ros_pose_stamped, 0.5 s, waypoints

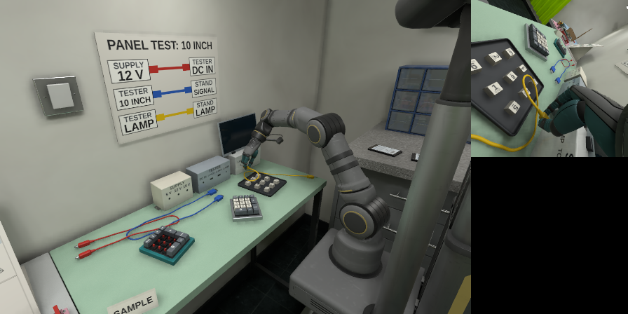R 529 -50 46, 22 0 -98, 1 100 0, 1, tips 13 30 104, 13 50 105, 6 37 54. Base. Camera -71 660 481, 63 -67 -39, -73 -68 -2
pose: {position: {x: 0.5289, y: -0.0497, z: 0.0459}, orientation: {x: 0.004, y: 0.994, z: -0.002, w: 0.109}}
gripper: {position: 0.0014}
thumb: {thumb_x: 0.0131, thumb_y: 0.0300, thumb_z: 0.1038}
index: {index_x: 0.0134, index_y: 0.0504, index_z: 0.1053}
middle: {middle_x: 0.0055, middle_y: 0.0374, middle_z: 0.0542}
base: {forward: 0.0000, left: 0.0000, turn_left: 0.000}

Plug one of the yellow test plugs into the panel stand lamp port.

pose: {position: {x: 0.5389, y: -0.0501, z: 0.0463}, orientation: {x: 0.004, y: 0.994, z: -0.002, w: 0.109}}
gripper: {position: 0.0000}
thumb: {thumb_x: 0.0139, thumb_y: 0.0362, thumb_z: 0.1017}
index: {index_x: 0.0143, index_y: 0.0440, index_z: 0.1035}
middle: {middle_x: 0.0054, middle_y: 0.0379, middle_z: 0.0538}
base: {forward: 0.0001, left: -0.0002, turn_left: 0.000}
